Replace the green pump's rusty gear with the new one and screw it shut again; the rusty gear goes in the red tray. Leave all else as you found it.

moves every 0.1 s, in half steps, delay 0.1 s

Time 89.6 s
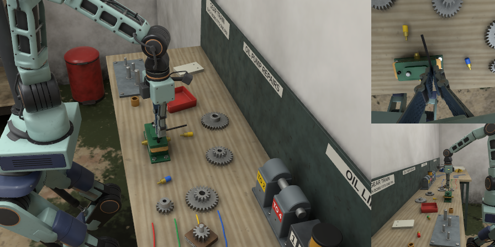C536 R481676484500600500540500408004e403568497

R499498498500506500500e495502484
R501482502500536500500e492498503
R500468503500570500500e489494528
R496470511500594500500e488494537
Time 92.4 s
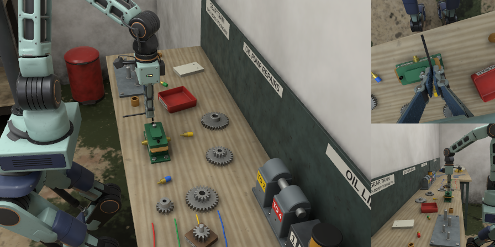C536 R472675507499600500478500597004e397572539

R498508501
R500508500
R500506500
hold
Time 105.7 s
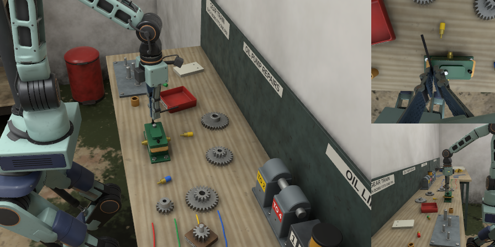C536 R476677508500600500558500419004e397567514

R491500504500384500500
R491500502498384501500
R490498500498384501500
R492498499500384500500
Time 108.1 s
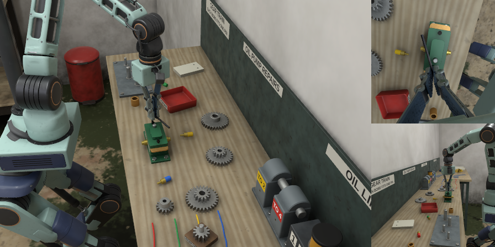C536 R474675505500600500414500449004e405581554

R492502499500614500500
R491502502500614500500e535566564
R492500503498614501500e539572558
R495502504498612501500e537570550
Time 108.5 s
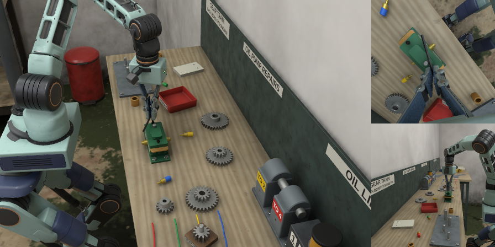C536 R473675505500600500406500533004e412594569

R494502505500614500500
R495500506500614500500e538568534
R498500507501606502500e539566528
R501506504501566502500
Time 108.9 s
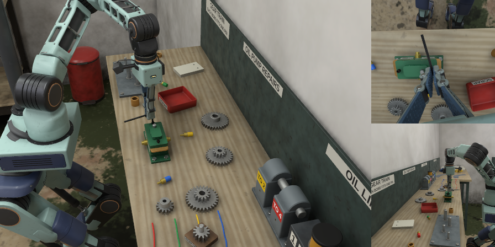C536 R471675507500600500465500594004e420610578

R500510500
hold
R500504500
R500502500499500498500
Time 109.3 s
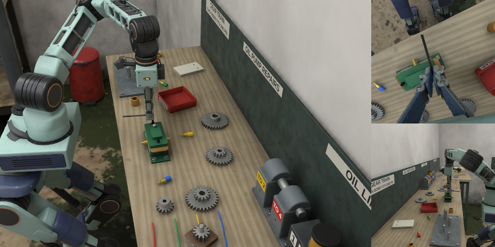C536 R472676507500600500493500600004e424615580

hold
R500502500500492500500
R500502497500450500500
R502500493500406500500e473446478
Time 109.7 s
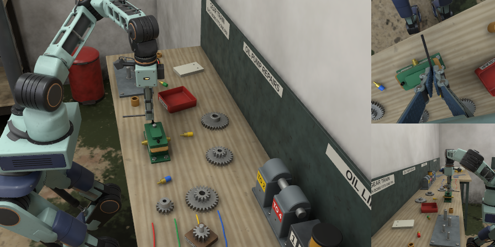C536 R471676507500600500491500600004e423615580

R504500495500388500500
R505500494500384500500
R505500496500384500500e465430454
R506500498501382502500
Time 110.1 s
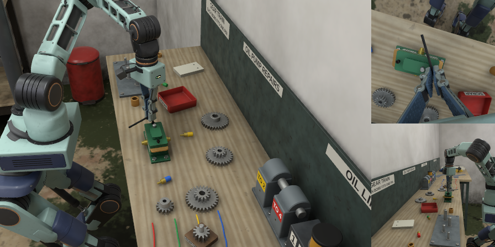C536 R472676506500600499424500565004e416601574

R507500500501384502500e468434441
R507500500503384500500
R507500502503384500500e467440430
R505500504503384500500
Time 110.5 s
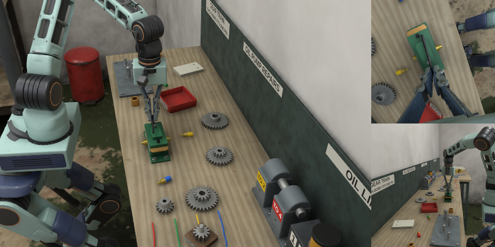C536 R474676505500600499402499481004e409586561

R505500506503384500500e470448420
R503500508503384500500e473452418
R502500509503386500500e476456411
R499498508503384500500e479462406
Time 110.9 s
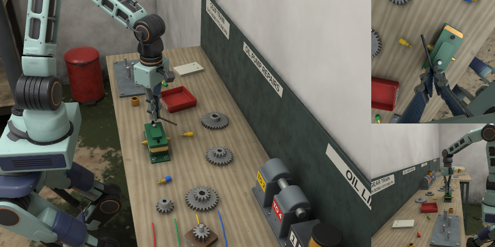C536 R476676506500600499453499412004e402575544

R499498508501384502500
R496498508501384502500
R495498506503384500500e488482417
R494498505503386500500e492490446
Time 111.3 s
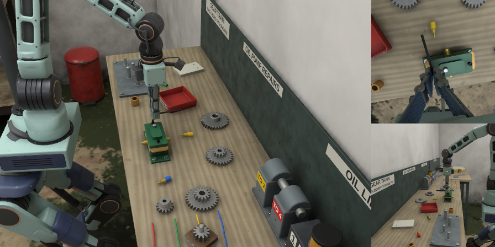C536 R476676508500600499539499408004e398568524

R492498506501386502500e493496470
R491498504498386501500e493500488
R491498502500384500500e492500496
R490498500500382500500e493500498
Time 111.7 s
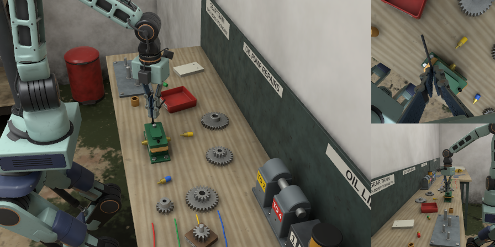C536 R474676509500600500596500471004e396567516

R492498499500384500500e494500499
R493498498498394501500
R496492498498442501500
R498486501500496500500
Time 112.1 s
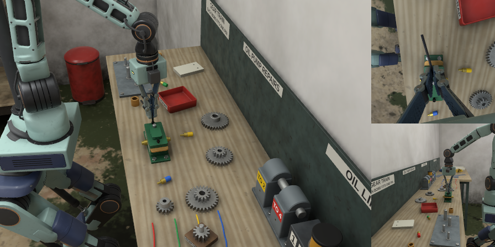C536 R473676509500600500584500554004e394567516

R502488503500554500500e499502516
R507496502500596500500e507502510
R508502501500612500500
R507502500500612500500e510502507
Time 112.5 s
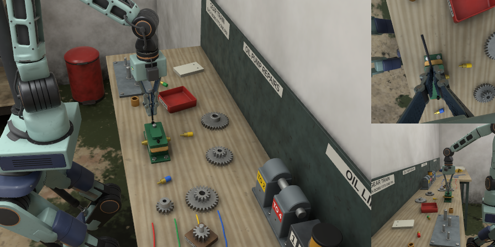C536 R473674509500600500597500524004e394567518

R508500497500614500500
R509500496500616500500e510506530
R506500495502614499500e510510550
R505502494500616500500e513516568
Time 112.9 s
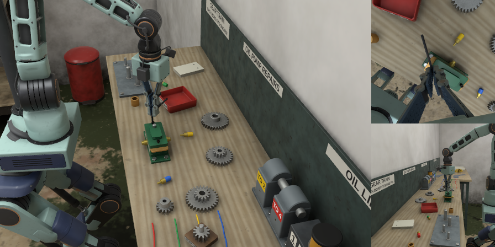C536 R475674509500600500581500442004e396568522

R502502493500614500500e519522578
R502500493500614500500
R500500493500614500500e525536586
R500502493500612500500
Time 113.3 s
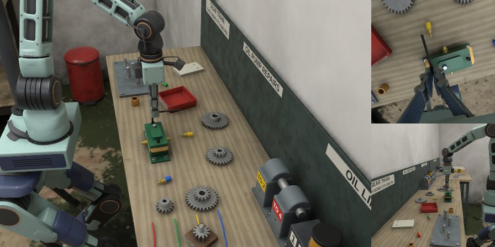C536 R476674507500600500506500400004e400572539

R497502492500614500500
R494500492500614500500e532552579
R494500495500614500500e536560578
R493502498498614501500e536562568
